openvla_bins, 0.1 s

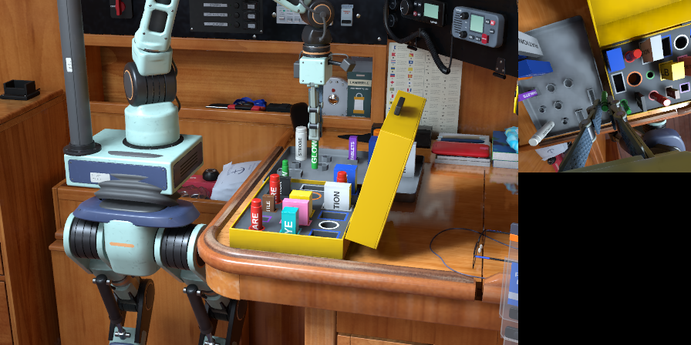R 135 -101 1903, 1 94 34, -26 33 -91, 15. Base. Camera 720, -1 -94 -34

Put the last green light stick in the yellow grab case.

124 132 109 128 128 128 19 128 128 128
